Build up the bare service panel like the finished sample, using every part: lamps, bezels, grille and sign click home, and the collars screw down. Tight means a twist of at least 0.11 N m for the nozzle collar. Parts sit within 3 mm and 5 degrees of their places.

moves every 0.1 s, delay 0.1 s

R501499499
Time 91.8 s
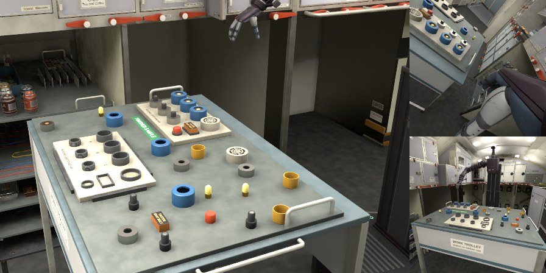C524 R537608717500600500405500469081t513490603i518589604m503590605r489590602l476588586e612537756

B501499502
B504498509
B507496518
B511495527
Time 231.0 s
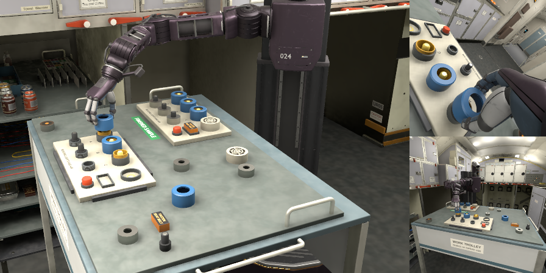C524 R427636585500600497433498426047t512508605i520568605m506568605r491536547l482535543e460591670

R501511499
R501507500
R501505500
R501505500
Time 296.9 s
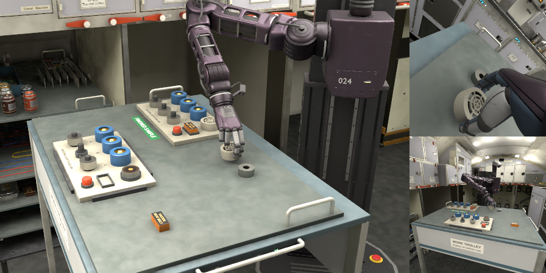C524 R517646559500600500532500405057t513503605i520572606m505574605r492534556l482533550e497571638

R463491481500519500500t501519499i499491500m500491499l501500498e498506497
R462492480500519500500i499491499l501500498e497509494
R462493481500519501500t500518498i499490499m500490498r500500498l501500498e496509492
R461493480500520501500r500500498
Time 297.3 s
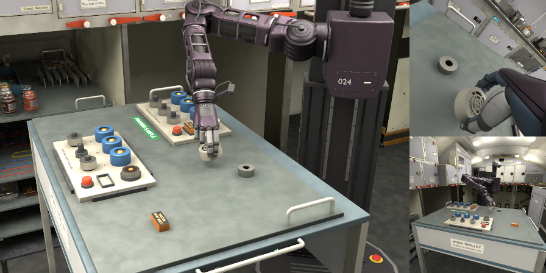C524 R502643552501600500506500400053t513506605i520571606m505572605r492533553l482533547e496573637

R460494480500520501500r500500498l500500498
R461495480500519500500t501518498r500500498l500500498
R460495480500519501500
R460495481500520501500r500500498l500501498
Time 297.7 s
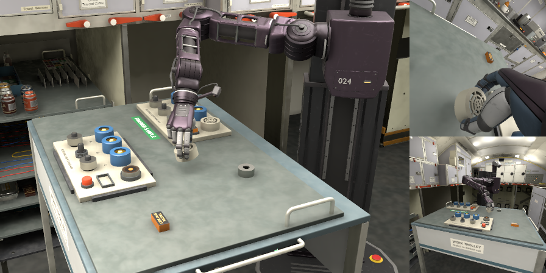C524 R486640544501600500479500402052t512506605i520570605m505571605r492533550l482533545e494577632

R461496481500520501500
R461497481500520501500
R462498481500519501500r500501499l500501499
R463499481500519501500
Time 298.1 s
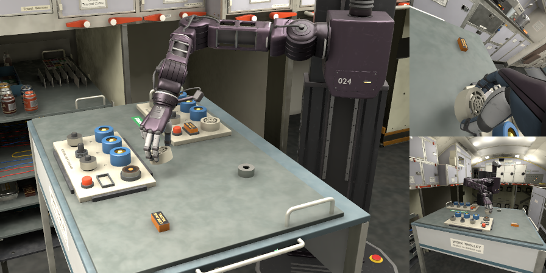C524 R470639537501600500454500411052t512506605i520570605m505571605r492533549l482534543e492583624

R465500482500519501500
R470503484500519501500
R476505488500517501500i500491499r500501499
R486504493500510501500
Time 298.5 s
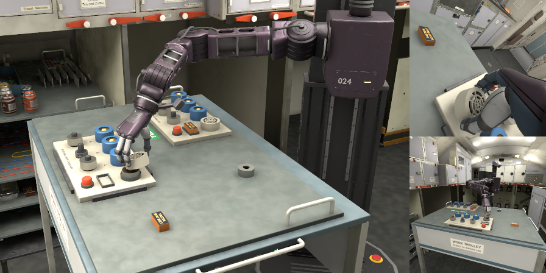C524 R456640530501600500432501426052t513506605i520570605m505571605r492534548l482535543e491589613

R495502497500504501500
hold
Rm500492499r499501499
hold
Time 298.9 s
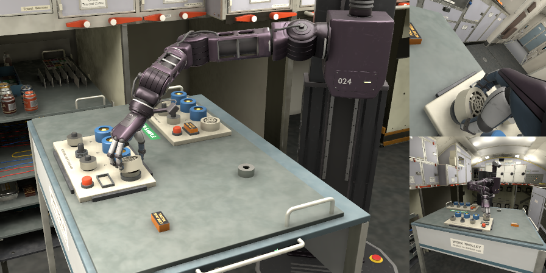C524 R453641529501600500428500431052t512506604i520570605m505571605r492535547l482535543e491591609

R502500500503500504500
R503500499507500509500
R504501498510500513500
R504501497512500514500
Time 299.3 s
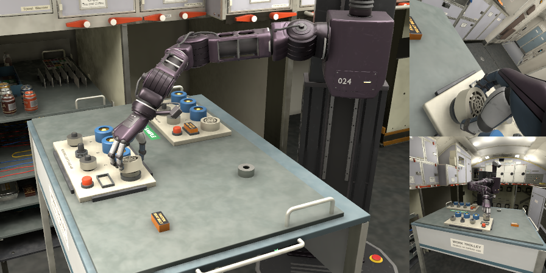C524 R454641529493600506428499431052t512506604i520570605m505571605r491536547l482535543e492592608

R504504498510500511500
R502507499505500506500
R501509501
R501507501
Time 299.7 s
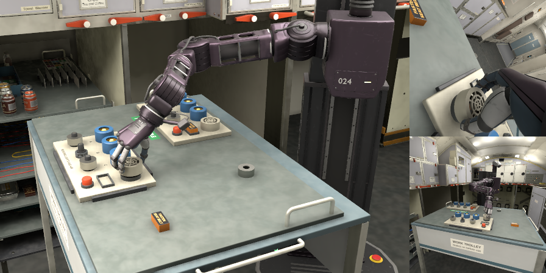C524 R454643528481597516428497431052t512506604i520570605m505571605r491536547l482535543e492594604

R501506500
R501507500
R501506500
hold
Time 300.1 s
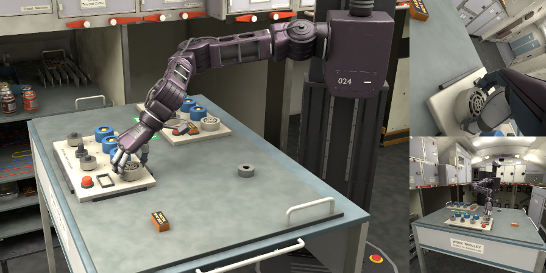C524 R454646528481597516428497431052t512506604i520570605m505571605r491536547l482535543e492595604

hold
Rt501514499i499494500m500494499
R501499500t500505500i500498500m500498500
Rt500499500i500501500m500501500
R501499500500500499500t500497500i500503500m500503500
R500495502496500495500t500495500i500505500m500505500
R499490503491500490500t500494500i500508500m500507500r500499503l500499503
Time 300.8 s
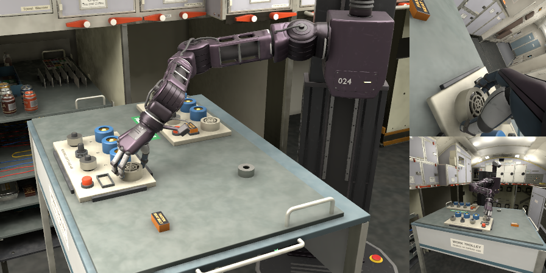C524 R454646528481597516428498431056t512504604i520572605m505573605r491536547l482535543e492595604

R498487504488500487500t500496500i500506500m500505500
R499488504488500487500t500499500m500502500r500499506l501498505
R499492502492500491500r500499503l500500503
Rr500500502l500500503
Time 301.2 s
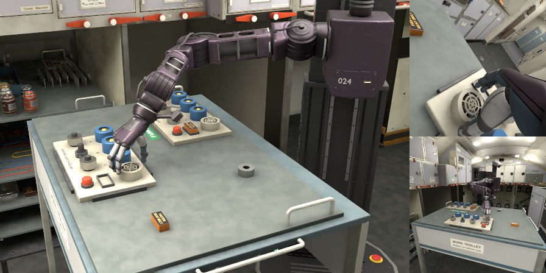C524 R454643529496600503428499431068t512499604i520579605m505579605r491535550l482534546e492592609

Rr500500502
R502499500
Rr500500502
Rl501500501
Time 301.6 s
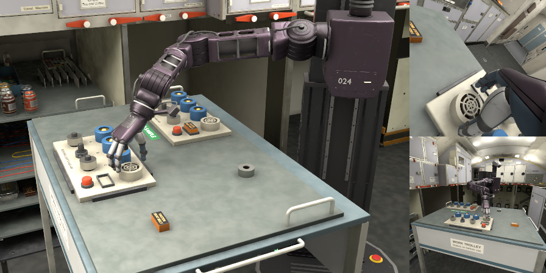C524 R454642529500600500428500431068t512499604i520580605m505579605r491534554l481533549e491592610

Rt501512500i499488500m500488500r500500501l501499501
hold
Rt500511500i500489500m500489500
Rt500504500
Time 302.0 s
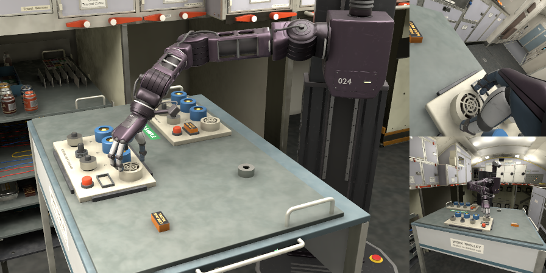C524 R454642529500600500428500431050t513507605i520570605m505570605r491534555l482533550e491591610

Rt500503500i500497500
Rt500510499i499495499m500495499l500500499
Rt500502500i500499500m501499500l500501500
Rl500500501
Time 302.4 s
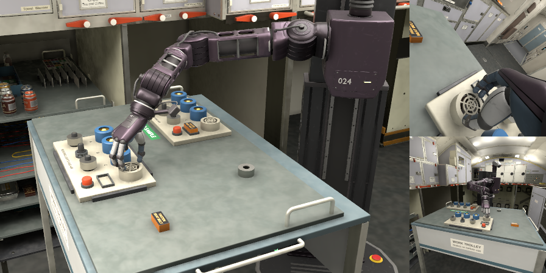C524 R454642529500600500428500431038t513514604i520564605m505565605r491534555l482533550e491591610

R501503500l500500501
R500509500m500501500
R500514500
R499518500i500501500
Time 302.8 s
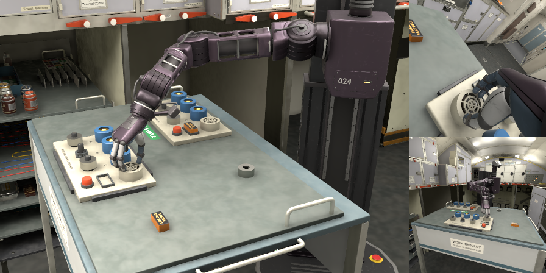C524 R454642529500600500428500431038t513514605i520564605m506564605r491534555l482533550e491592610

R499520500
R499520500m500502501
R500515500i500502501
R501505501
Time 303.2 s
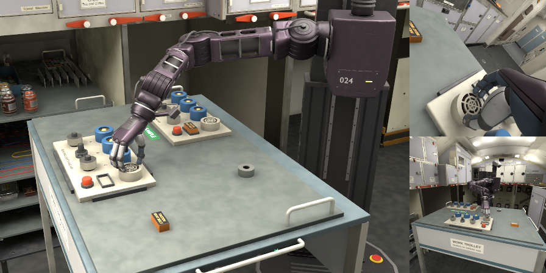C524 R454643529499600497428497431038t512513604i520564605m506564604r491534555l482533550e492592609

R501497501m499502502
R501490501
R502487501
R503489500
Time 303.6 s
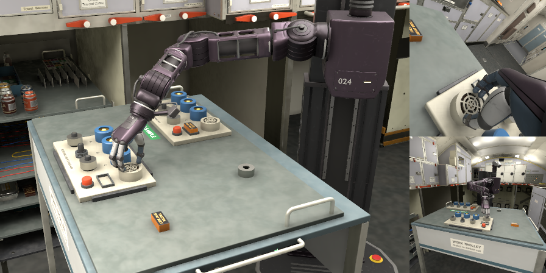C524 R453642529500600500428500431040t513514605i520566606m505566606r491534555l482533550e491592610

Ri500499500m501499499
hold
hold
R498496505500506500500t500497500i500502500m500502500
